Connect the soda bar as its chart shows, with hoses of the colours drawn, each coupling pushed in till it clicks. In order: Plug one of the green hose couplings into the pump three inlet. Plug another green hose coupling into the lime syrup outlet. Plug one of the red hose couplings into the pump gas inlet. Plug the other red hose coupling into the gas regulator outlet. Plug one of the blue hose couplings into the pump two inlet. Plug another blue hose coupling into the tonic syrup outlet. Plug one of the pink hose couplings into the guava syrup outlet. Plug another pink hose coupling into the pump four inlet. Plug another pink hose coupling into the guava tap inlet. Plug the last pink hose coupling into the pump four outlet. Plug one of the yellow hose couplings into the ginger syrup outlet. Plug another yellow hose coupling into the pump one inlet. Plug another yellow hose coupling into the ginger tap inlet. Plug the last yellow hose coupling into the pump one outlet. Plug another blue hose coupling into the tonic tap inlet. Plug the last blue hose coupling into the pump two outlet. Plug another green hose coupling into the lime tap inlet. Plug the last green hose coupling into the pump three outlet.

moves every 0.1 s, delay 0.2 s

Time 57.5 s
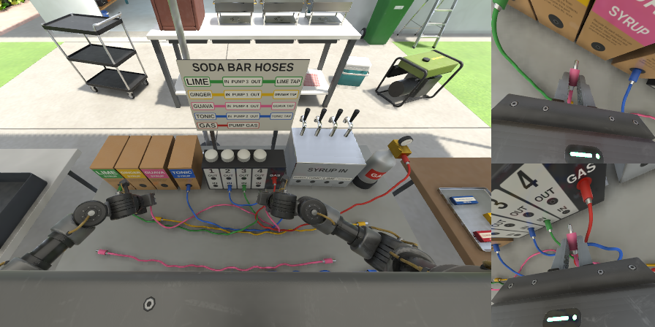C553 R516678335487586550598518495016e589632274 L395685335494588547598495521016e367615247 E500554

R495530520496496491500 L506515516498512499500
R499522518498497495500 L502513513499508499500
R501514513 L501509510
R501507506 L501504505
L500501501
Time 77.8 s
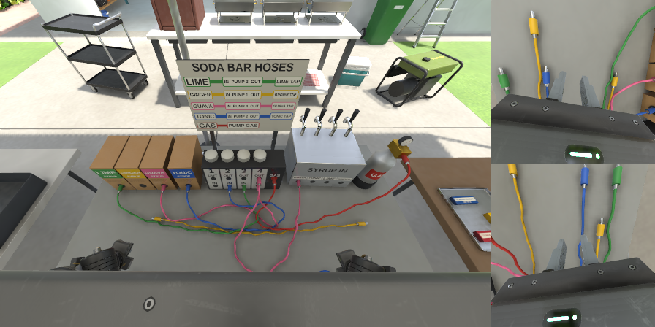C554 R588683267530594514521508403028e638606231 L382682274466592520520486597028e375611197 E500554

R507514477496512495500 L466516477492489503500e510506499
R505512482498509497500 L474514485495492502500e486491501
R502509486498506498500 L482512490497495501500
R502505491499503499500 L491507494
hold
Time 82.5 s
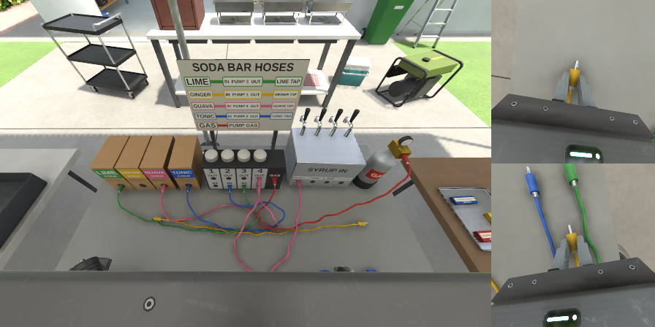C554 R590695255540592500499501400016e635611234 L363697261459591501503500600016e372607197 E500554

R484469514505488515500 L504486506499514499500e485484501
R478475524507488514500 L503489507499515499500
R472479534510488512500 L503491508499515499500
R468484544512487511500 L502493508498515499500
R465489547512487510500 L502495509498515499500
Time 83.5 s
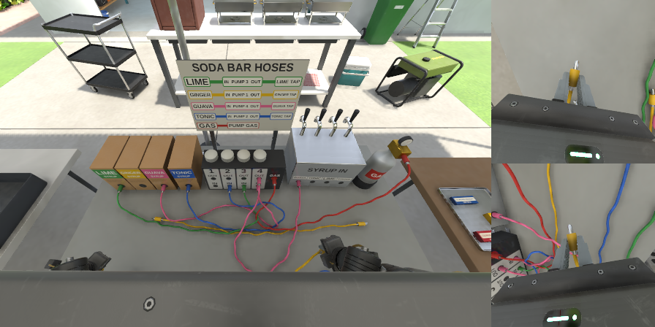C553 R564673288496593537536536414016e637607244 L366686269466593517552503586016e359594202 E500554

R460493545512485506500 L503498523499515499500
R454495538511484505500 L504499525499515499500e491499521
R449497530509484505500 L504499527499515499500
R444498522508483505500 L503499529500515499500
R442499518508482505500 L503499529501515499500
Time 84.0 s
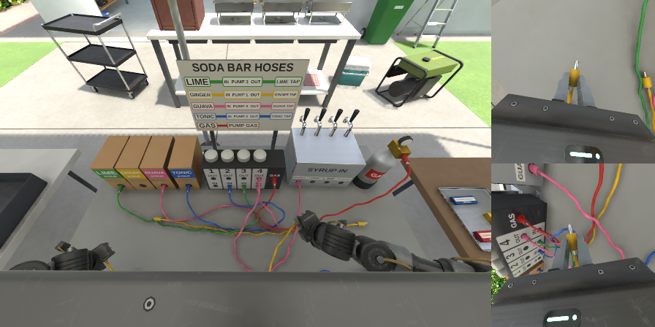C554 R542670310475582552551556435016e626617254 L367685280473593524573504569016e355593211 E500554

R443500516507482505500e470516525 L504499531501515499500
R443500515507483504500e469513529 L504498532501515499500
R443502515507483503500 L505498534501515498500
R443505516506484501500 L504499535502515498500
R445508515505484500500 L504499537502514499500
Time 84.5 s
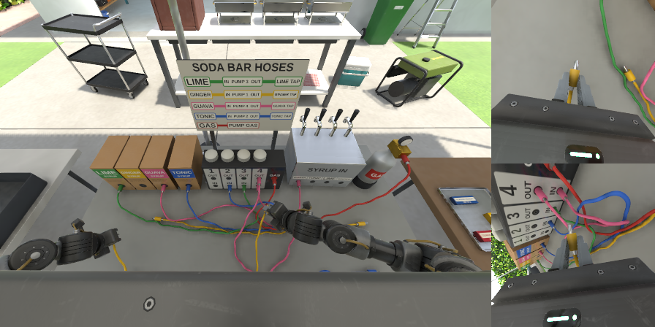C553 R513670319453572552562568462016e610625268 L369685296482593531588502547016e353596221 E500554

R445511514505485499500e458507528 L505498538503514499500
R446515514505486497500e455505528 L506498541503515499500
R448517515505488496500e452503526 L506498542503514499500
R448518515504488496500e450501525 L505499544503512500500
R449517516503490495500e448498523 L504502543503510500500
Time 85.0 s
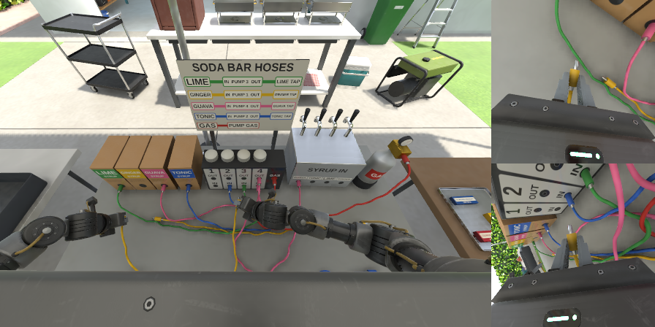C553 R487675327442568545570570484016e592629279 L371684313492592538597499525016e354600231 E500554

R454520518502494490500e442495522 L505508541502508501500
R462523521501498486500 L503512539501506502500
R476526524501499487500 L502516532501506501500
R487525525501499491500 L501517525501506501500
R496520520501499496500 L501514516500504501500
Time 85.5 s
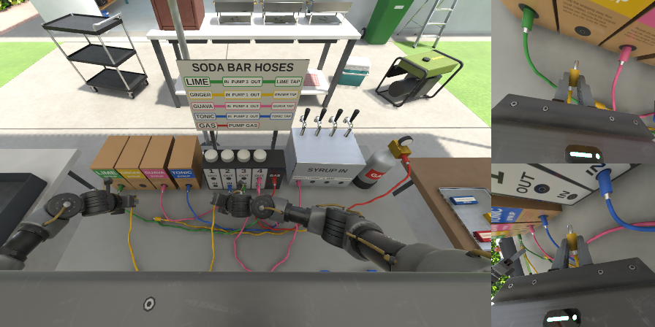C553 R461686337448575541582557499016e559626291 L374688337498591542600499506016e362609249 E500554

R500513513 L501509510
R502506506 L501504505
hold
hold
hold
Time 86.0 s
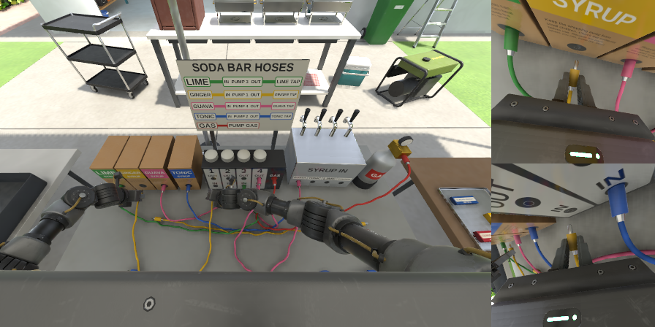C554 R459694345452577541585553500016e552625293 L374694344499591542600500502016e365612254 E500554

hold
hold
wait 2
R503502505 L497500504499500500500
R506503510500499500500 L494500509498500500500
R505502512 L496499512
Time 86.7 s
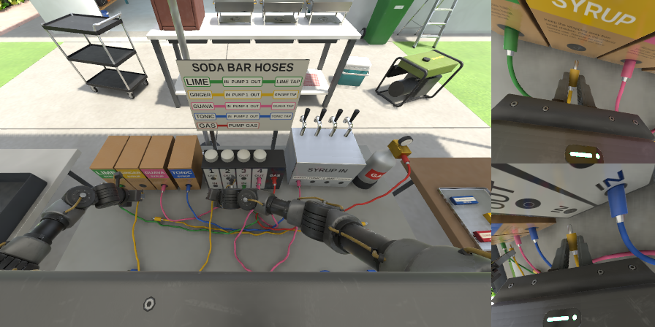C553 R459694345452577541585553500016e552624293 L374694344499591542600500502016e365612255 E500554

R503501512 L499499511
R501499510 L501499510
R501499510 L500499510
R501500515501501500500e493492508 L500500515
R502501522501502500500 L500500520501500500500
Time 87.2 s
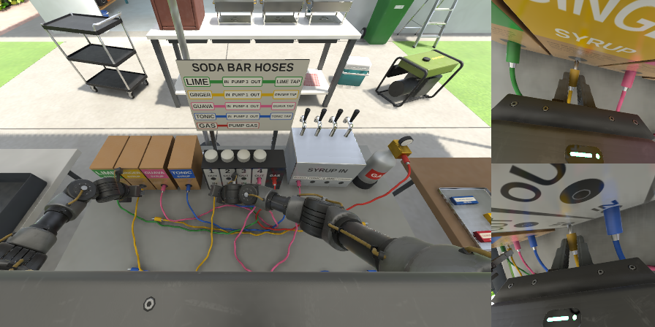C554 R460695350451577541585553501016e551623295 L372694349499591540600500502016e367612260 E500554

R502501523 L500500521
R502501520501503500500 L499500517502499500500
R502501517 L499500516
R503501515 L500500513
hold
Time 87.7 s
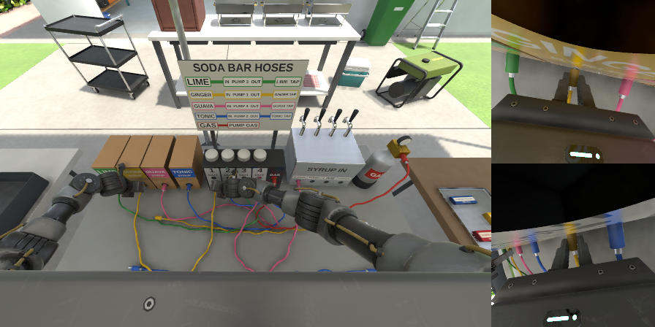C553 R460695356451577540585553501016e547620300 L372694355500592540600500501016e370613268 E500554

hold
R502501509502502500500 L500500507
R501500503501501500500 L499499503501500500500
R500500500 L499499499
R500500497500500500500 L499500497
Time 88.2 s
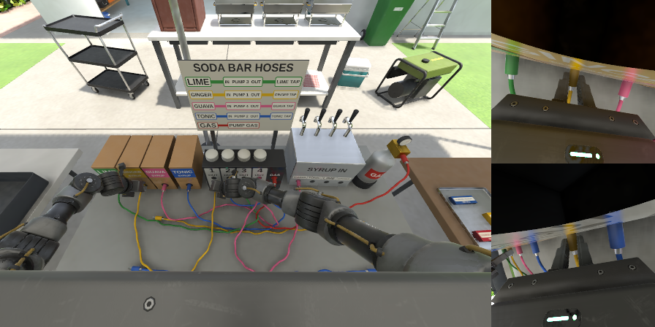C553 R461695356451577540585553501016e548620299 L373694355500592540600500501016e370613268 E500554

hold
R501500499500500500512 L500499499500500500512
R500500499 L499499498
hold
hold
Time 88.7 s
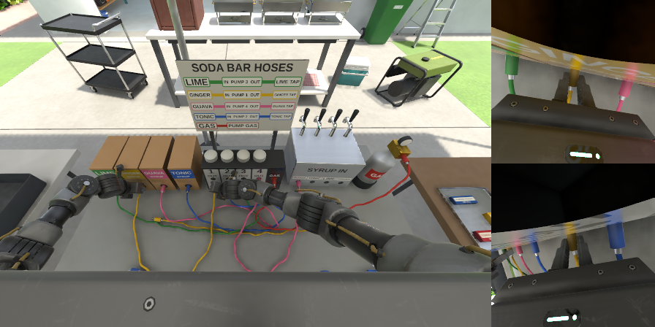C554 R460695354451577540585553501017e549621297 L372694352500591541600500501017e369612263 E500554

hold
L501500501
R501500500
L501500501
hold
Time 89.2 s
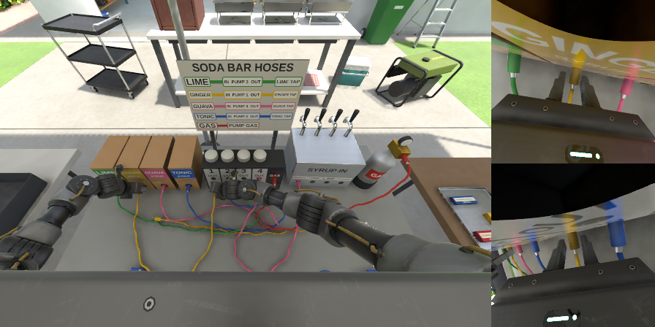C553 R460695354451577540585553501028e549621297 L372694352500591540600500501028e368612263 E500554

hold
R506492490 L501494493
R512483480 L501488487500499500500
R521475471501500505500e548511491 L501482481501496502500
R528470469502500509500e559511487 L502480480501493503500
